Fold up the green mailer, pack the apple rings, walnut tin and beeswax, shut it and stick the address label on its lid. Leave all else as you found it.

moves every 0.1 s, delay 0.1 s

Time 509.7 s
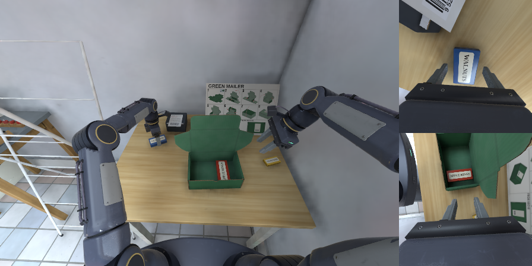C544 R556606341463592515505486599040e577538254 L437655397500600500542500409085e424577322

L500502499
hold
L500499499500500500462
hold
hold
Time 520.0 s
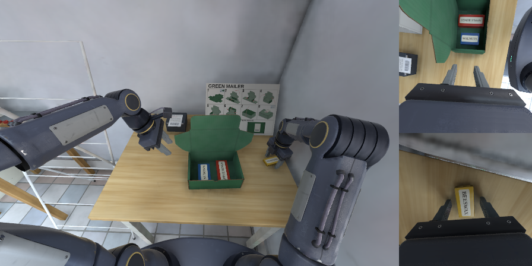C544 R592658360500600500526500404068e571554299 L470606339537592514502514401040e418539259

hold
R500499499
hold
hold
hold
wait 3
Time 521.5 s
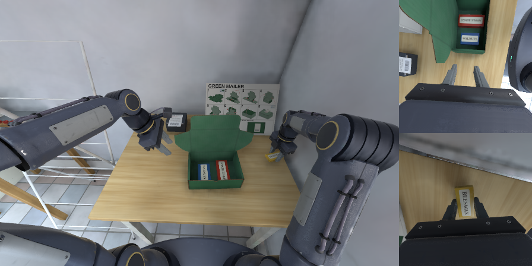C544 R592648360500600500527500404039e571551295 L470606339537592514502514401040e418539259

R476460475500487500500
R466477466500482500500
R461489463500479500500
R455496464499476500500
R452497469499476500500
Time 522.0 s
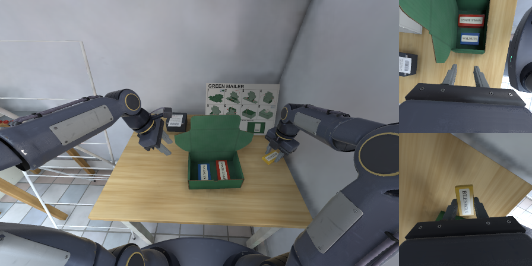C544 R576631346500600501553500415039e570541276 L470606339537592514502514401040e419539260

R448499478499476500500
R445499487500476501500
R443500496500477501500
R442500501500477501500
R442501503500478500500
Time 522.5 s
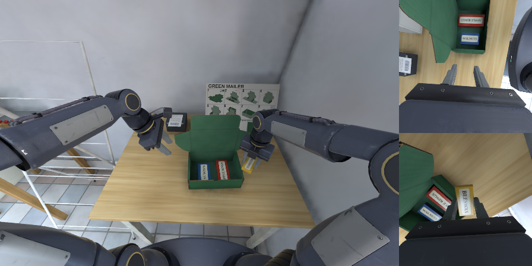C544 R549631338500600500583500445039e567538269 L470606339537592514502514401040e419539260

R442501504500478500500 L500499499
R442501504500477500500
R443500504500478501500
R443501504500478501500
R446504504500479501500
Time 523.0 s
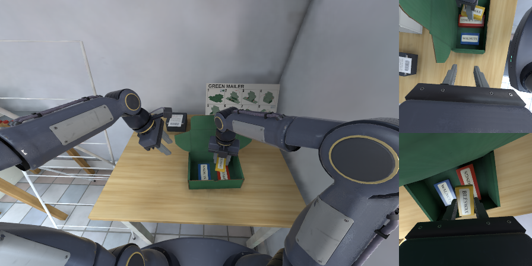C544 R519631341500600500598500482039e557540279 L470606339537592514502514401040e419539259

R459519503500484500500
R477534502501491500500
R491538501501496501500
R498533499
R501526499e491506509
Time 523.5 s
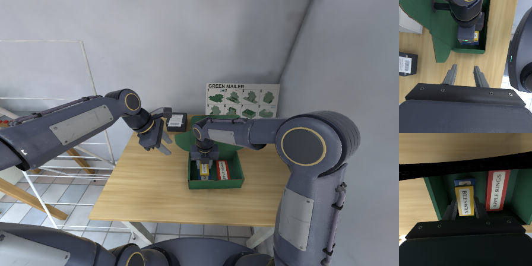C544 R503645342500600500600500503039e546545290 L470606339537592514502514401040e419539259

R502519499
R501509499
hold
R501504499
hold
R500499499
hold
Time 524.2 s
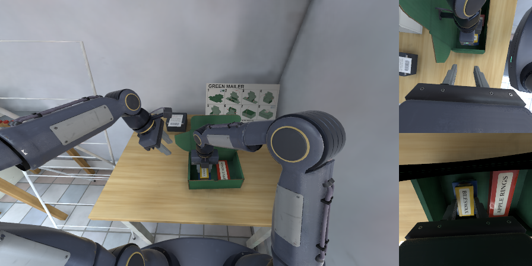C544 R504651343500600500600500503039e543546293 L470606339537592514502514401040e419539260

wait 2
R501500499500500500517
R501501499
R501503499
R501504499
hold
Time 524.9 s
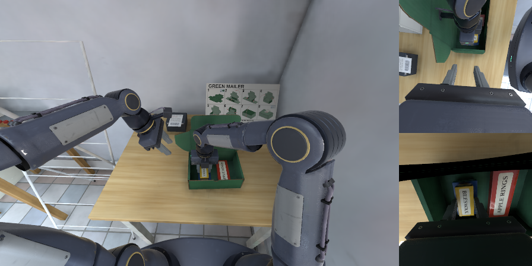C544 R504651342500600500600500503041e543546293 L470606339537592514502514401040e419539260

hold
hold
hold
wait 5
R501492499
R501483499
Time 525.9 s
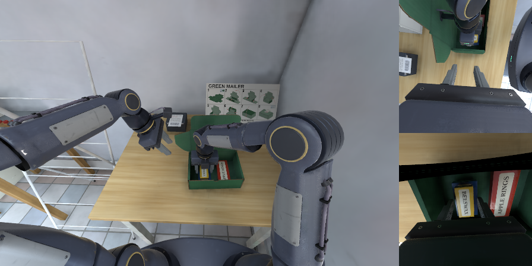C544 R504652342500600500600500503056e543547293 L470606339537592514502514401040e419539259

R500473498
R500466496
R504462494501498500500
R509460493501494501497
R519466496503486502500
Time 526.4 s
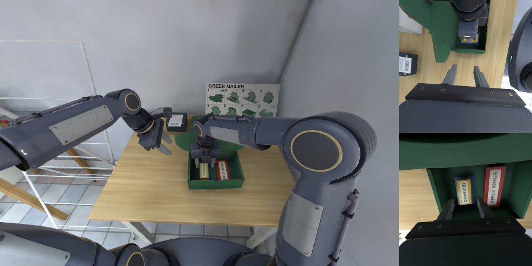C544 R505636341500600501600500505056e547543286 L470606339537592514502514401040e419539259

R528476499506478503500
R533483501507474503500
R535484501507473503500
R536484501507472503496
R535485500507473503494
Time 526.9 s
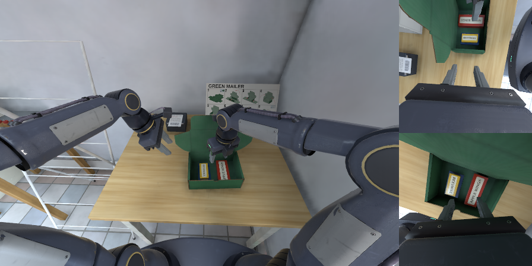C544 R520624341492599510589503545049e562539274 L470606339537592514502514401040e419539260

R534484501507473503500
R534483501507472503500
R533484500507472504500
R534484500507472504496
R535484500508472503500
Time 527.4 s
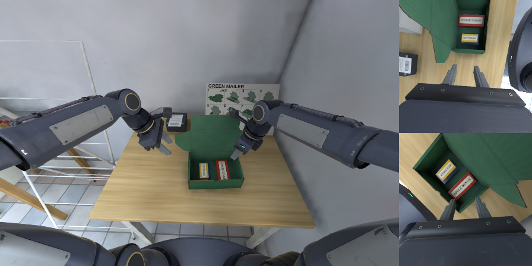C544 R537616341479597515557500582043e574538262 L470606339537592514502514401040e419539260

R534484500507472503500
R534484499507472503500
R533484499507473503497
R529486499507476503500
R523489499505481502500
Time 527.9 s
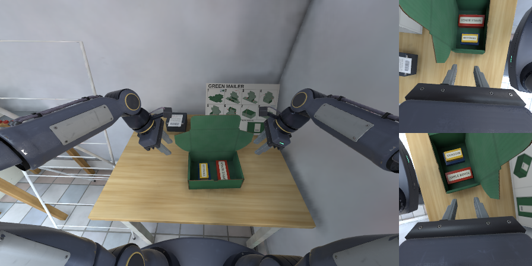C544 R555608341466593514512490599040e578539256 L470606339537592514502514401040e418539260

R514494499503488501500
R505497499
hold
hold
hold
B493498504
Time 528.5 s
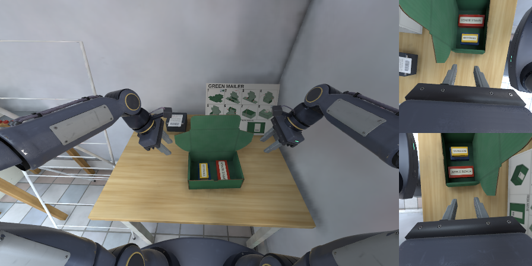C544 R560606341462592512498486599040e578539257 L470606339537592514502514401040e418539260

B479494510
B465489517
B459487520
B464488518
B476492512
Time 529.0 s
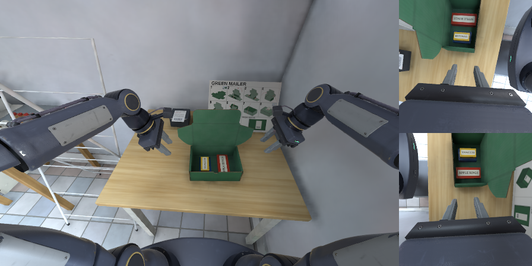C544 R560605341462592512498486599040e578539257 L470605339537592514502514401040e419539259

hold
hold
hold
hold
hold
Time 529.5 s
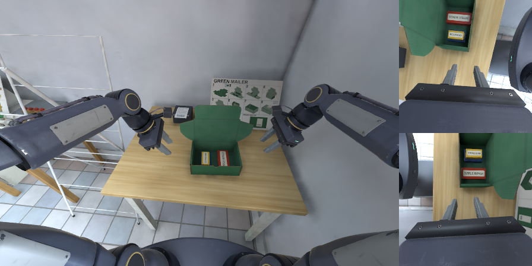C544 R560606341463592512498486599040e578539257 L470606339537592514502514401040e419539259

R500499499
R501498502
R503496506499501501500
R506494511498503502500
R509492517497504503500
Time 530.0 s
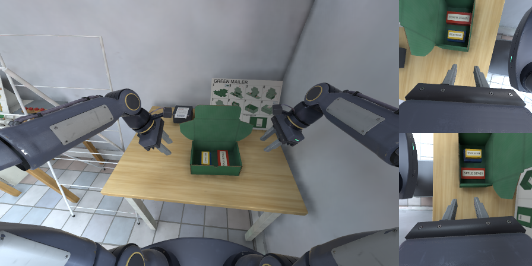C544 R560605343462592512498487599040e578539258 L470606339537592514502514401040e419539260

R511490522497504503500e498504526
R513489525497504503500e495506531
R513488527497504503500e494508534
R513488528496504503500e494510537
R511488529497503502500e493512538
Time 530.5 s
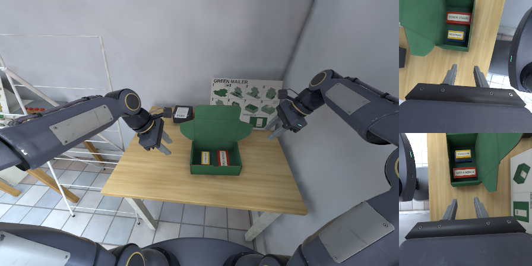C544 R567600355458590509506492600040e577542272 L470606339537592514502514401040e418539260

R509488528497502500500e492514537
R506488526e490515536
R502489523498500499500e489515534
R498491520498499498500e488516531
R496492517498498497500e488517528
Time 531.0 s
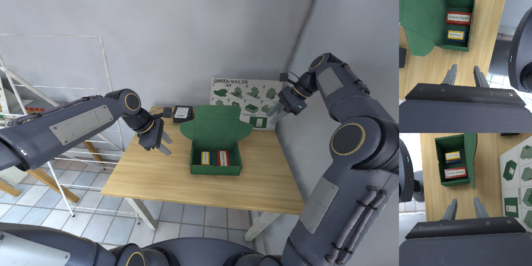C544 R571594369458590506509498600040e573549291 L470606339537592514502514401040e418539259

R494494513499498497500e489515524
R493495510499498497500e490513519
R493496507500498498500e492510515
R496497504500498499500
R498498501
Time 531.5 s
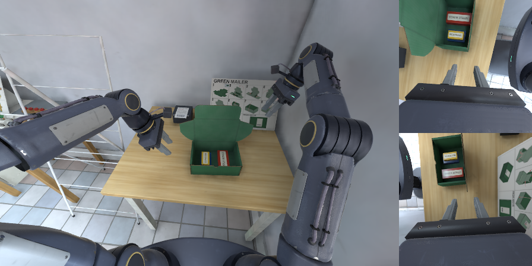C544 R568591376462593502505500600040e567556302 L470606339537592514502514401040e419539259

hold
hold
R498504499 L501499510499500500500
R495510499 L502498522498501500500
R492518500500500499500 L504497536496502500500
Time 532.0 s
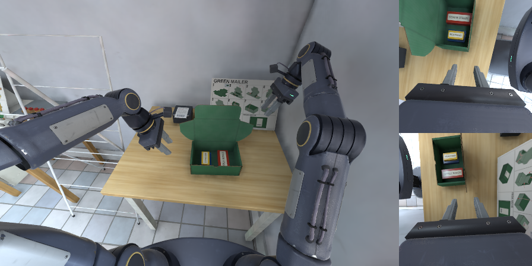C544 R567591377462593502504500600040e567557303 L470605341537592514502514401040e418539261

R490522499 L504495545496502500500
R490523499 L505495550495502500500
R491521499 L505495550495502500500
R492519499 L505495550496502500500
R492517499 L505496547496502500500
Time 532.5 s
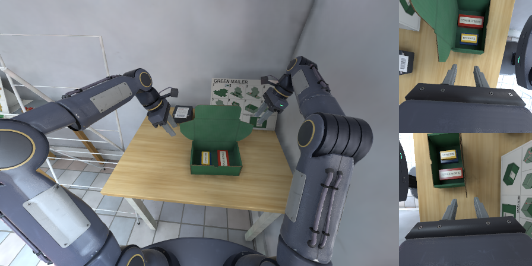C544 R563603377463593502504500600040e565553300 L472603364538593504498505400040e420547289

R493516499 L508504537497502500500
R494514499 L509514522
R494513498 L509519509500500500500
R494512498 L509520502500500500500
R495512499 L509520499
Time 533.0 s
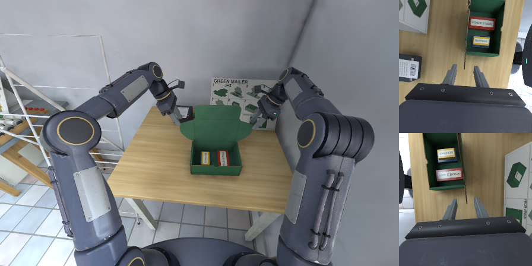C544 R559611377463593502504500600040e563552299 L476608380537593498496500400040e427558307

R496510499 L508518499
R497506499 L504511499
hold
hold
R500499499500500500460 L500499499500500500460
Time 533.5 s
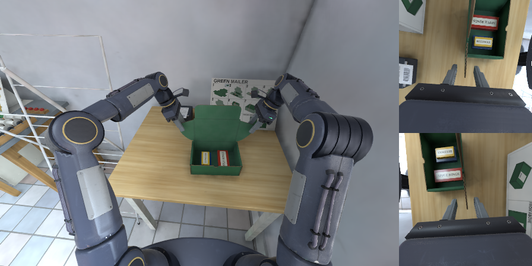C544 R558615377463593502504500600040e563552299 L479615380537593498496500400040e427559308

hold
R500499499
hold
hold
hold
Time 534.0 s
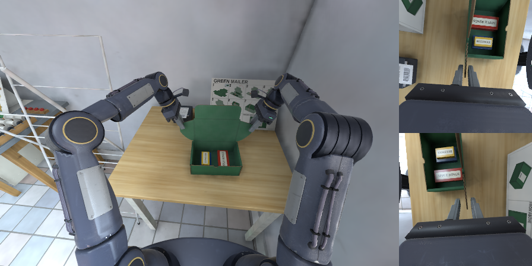C544 R558615377463593502504500600018e563553299 L479615380537593498496500400004e427559308

R500499499
hold
hold
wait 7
R499499496501506500500 L500499495501494500500
R499499492502513500500e496487485 L501499492501487500500
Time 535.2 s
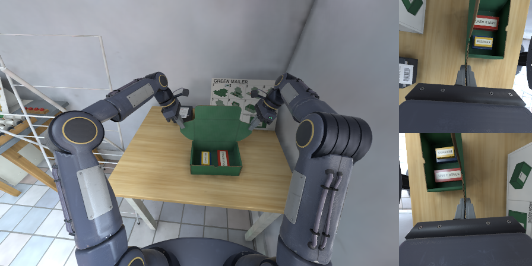C544 R558615377463593501505500600002e563553299 L479615380537593499496500400002e427559308

R498499489502517500500 L501499489502483499500
R497500490502518500500 L501499489501482499500
R497500490502519501500 L502500489501481499500
R497500490501519501500 L503500489501481499500
R496500490501519501500 L503500489501481499500
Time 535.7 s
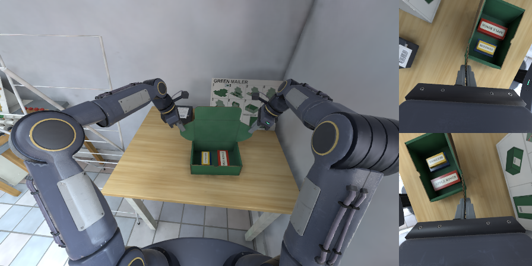C544 R557616372465592516536497593002e562545289 L480615375536592514528503404002e425551298

R495500490502520501500 L504500490501481499500
R495500490502520501500 L505500490501481499500
R495500491501519501500 L505500491501481499500
R494500492501518501500 L505500491501481499500
R493500492502518501500 L506500491501481498500
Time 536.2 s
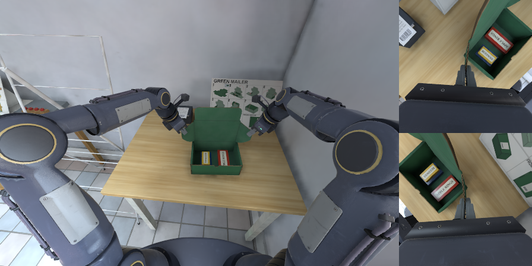C544 R554616368472591530566496575002e561539277 L482616371530591528559505419002e426545288

R493500492502518501500e493494483 L506500491501482498500
R493500492502519501500 L507500492501482498500
R492500493502519501500 L507500492501482498500
R492500493502518501500 L507500493501482498500
R492500494502518502500 L508501494501482498500
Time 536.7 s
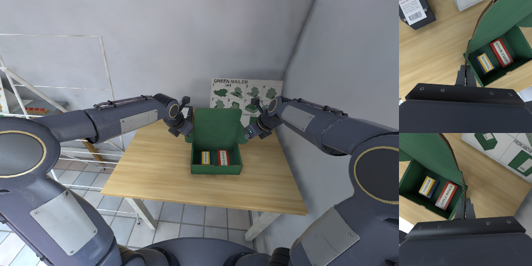C544 R551616364482589541588495548002e558536268 L485616367521589539583505444002e430541282

R492501495502518502500 L508501494501481498500
R492500496502518502500 L508501494501481498500
R492500496502518502500 L508500495501482497500
R491501496502519502500 L509500495501482497500
R491501497501519502500 L508501496501482497500
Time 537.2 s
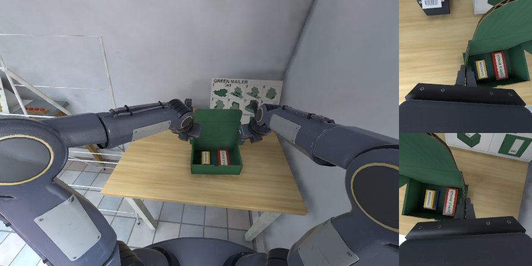C544 R547617362494588548599498516002e552535262 L489616365509588547597503476002e436539280

R492502496501518502500 L508501495502482497500
R493504494502517502500e469501495 L507504494502482497500
R495511487505511502500 L505511487505489497500
R497519481508505501500 L502519481508496497500
R498526478509501501500 L500526478509500498500
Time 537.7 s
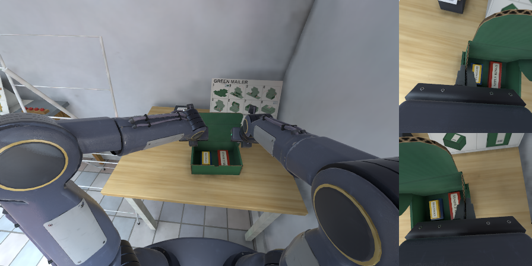C544 R543620359504583555599502489003e539535258 L492619361500583556600499502003e443538278

R499530479508499501500 L499530480508500498500
R499531482506499501500 L499531483506501498500
R500525488505499500500 L500526488506501498500
R500517493502500500500 L500518493503501498500
R500508497499500500500
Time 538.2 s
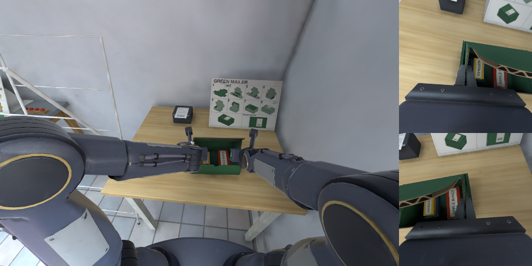C544 R542631352503572569599505491003e539534255 L492631354502572569600496501003e448536274

hold
hold
R500500500500500500500
hold
hold
hold
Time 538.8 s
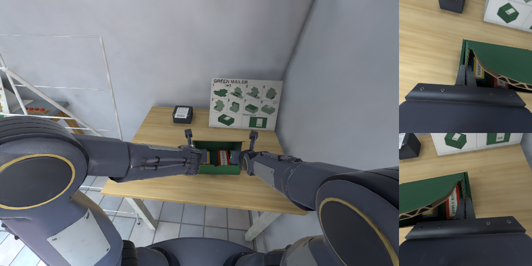C544 R543632352503572570599505491002e539534256 L492632353503572569600495501002e449536274

R500499500500500500516
R500500499499500500500
R500501499498500500500
hold
hold
hold
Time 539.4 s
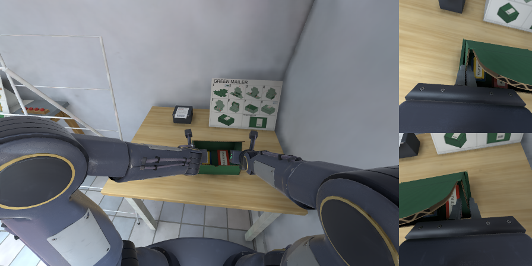C544 R543633352503573568599505491018e539534256 L492632353503572569600495501002e449536274

hold
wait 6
R499494493
R499486486
R501478480499499499500
R504475479498497497505
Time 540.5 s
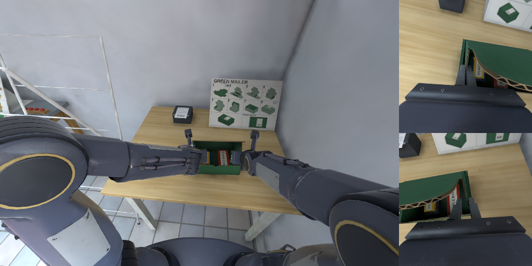C544 R542629348502573568599505491018e539534251 L492632353503572569600495501002e449536274

R513475483495491492500
R524477489492484487510
R529479496489480484500
R527479501489478483509
R519477508491477484500
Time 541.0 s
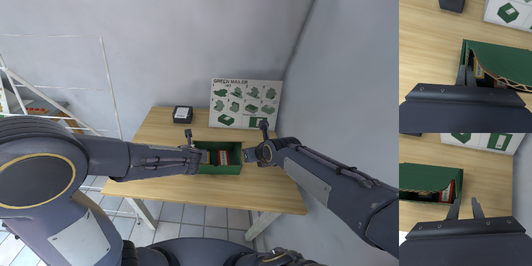C544 R552617342501581558598487516035e552534238 L492632354503572569600495501002e448536274

R511476515492477485509
R507478517494479487500
R505482514496483490500e522503517
R503484512496485492500e504500514
R502482513496485491510e484497515
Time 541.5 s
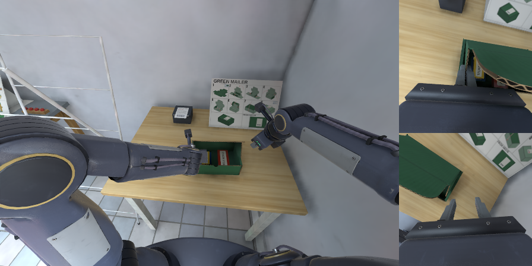C544 R557606349501587549580470552046e568536245 L492632353503572569600495501002e448536274

R502479517495481489500e471495520
R498478520494477488507e468496526
R491480521493474488500
R480484520493473489505
R469488518493474490500
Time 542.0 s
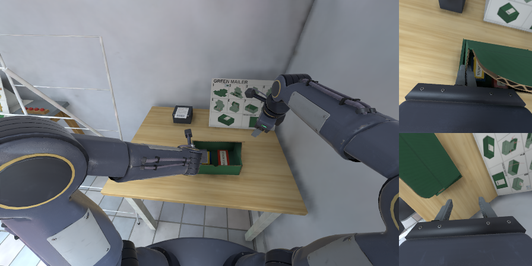C544 R555596359501592539546465581068e556534256 L492632353503572569600495501002e448536274

R461491517493474490504
R457493515493476491500
R455495511495481493500
R452498506498490497500e473506513
R450501501501497499500e474504503
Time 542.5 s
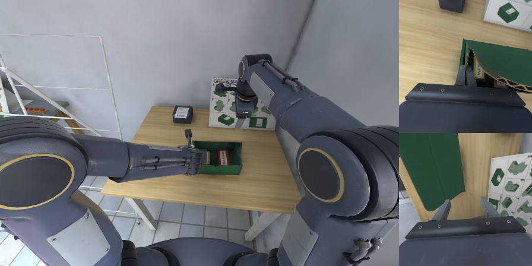C544 R536593366502596529507471596072e542537271 L492632353503572569600495501002e448536273

R451503497503499500500e477503497
R462503496503500500500
R481501497
R494500499
hold
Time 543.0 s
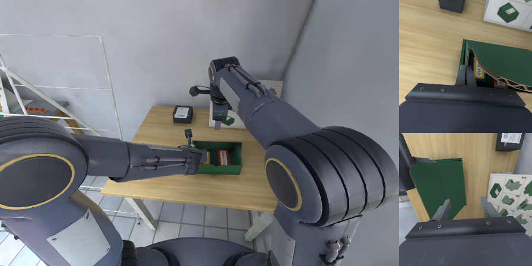C544 R516594366502595531504469595072e532538271 L492632353503572569600495501002e449536274

hold
L500499499500500500500
hold
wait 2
R498504491502500500500 L500501499500500500516
R497509483503500500500 L500502499499501499500
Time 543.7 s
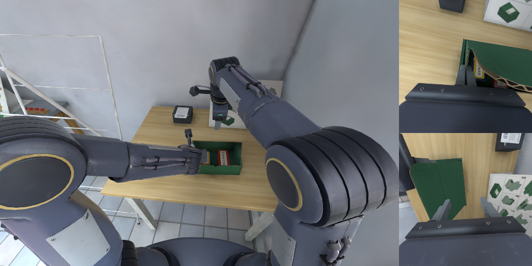C544 R516594366502595531504469595072e532538271 L492632353503572569600496501002e448536273

R497510480503500500500
R499508483
R500504490500500500500 L500501499499500500500
hold
R500500498
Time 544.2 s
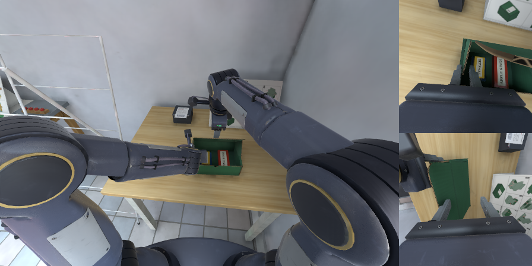C544 R515598359502594535504465594072e536536263 L492632353503573568600495500018e448536274

L500498498
L500491492
L499484484
L497480479498501498500
L494481479495502497495
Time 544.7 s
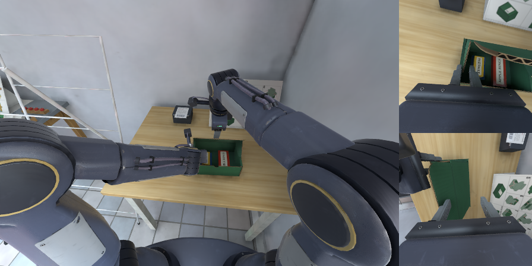C544 R515598358502594534504466594072e536536263 L492629350503573568600495500018e445535271

L490490484489504493500
L487499490483507489492
L485503494481508486500
L485503495481509486500
L485504494481509486500
